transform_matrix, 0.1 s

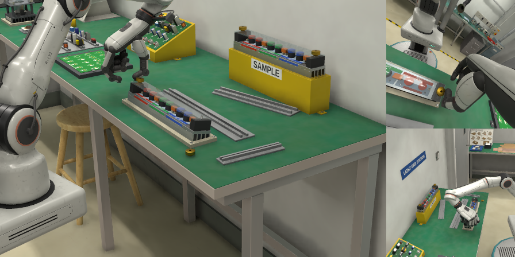R 553 169 65, -3 -3 -100, -93 36 1, 18, tips 26 38 155, 24 92 157, 9 62 105, -14 57 93, -30 56 84. Base. Camera -588 -1281 688, 64 66 -39, 71 -71 -3
matrix: -0.364 -0.931 -0.026 0.553 -0.931 0.364 -0.027 0.169 0.035 0.015 -0.999 0.065; gripper: 0.018; thumb: 0.026 0.038 0.155; index: 0.024 0.092 0.157; middle: 0.009 0.062 0.105; ring: -0.014 0.057 0.093; little: -0.030 0.056 0.084
base: 0.000 0.000 0.000

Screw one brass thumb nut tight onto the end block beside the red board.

matrix: -0.379 -0.924 -0.042 0.552 -0.925 0.380 -0.007 0.168 0.023 0.036 -0.999 0.061; gripper: 0.017; thumb: 0.039 0.038 0.156; little: -0.030 0.056 0.085
